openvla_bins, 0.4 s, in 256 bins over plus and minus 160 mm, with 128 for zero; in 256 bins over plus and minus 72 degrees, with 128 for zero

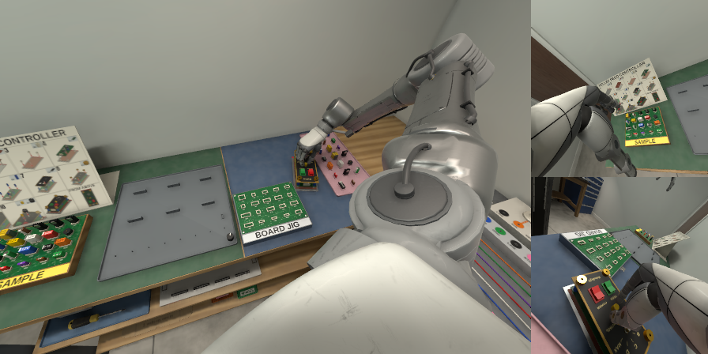R 171 -61 819, -4 68 73, -89 30 -33, 6, tips 16 34 134, 17 66 135, 7 47 80, -11 44 71. L -600 67 240, 0 66 75, 63 58 -51, 104, tips 9 10 133, 25 -112 135, 6 -113 135, -11 -113 131. Base. Head -39 48. Camera 642, 0 -66 -75

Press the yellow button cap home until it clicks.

128 128 128 128 128 128 1 129 132 129 129 124 129 128 128 128 128 128 128 128 128 128 128 128 128 255 128 128 128 128 128 128 128 128 128 128 128 128 128 128 128 128 128
